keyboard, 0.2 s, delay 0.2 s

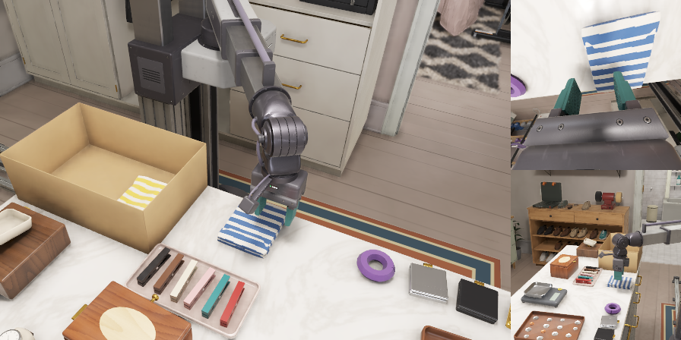R 70 618 607, 0 100 0, -91 0 41, 54. Camera 693, 3 65 76, 100 -5 0

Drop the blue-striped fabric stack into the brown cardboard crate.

> f21
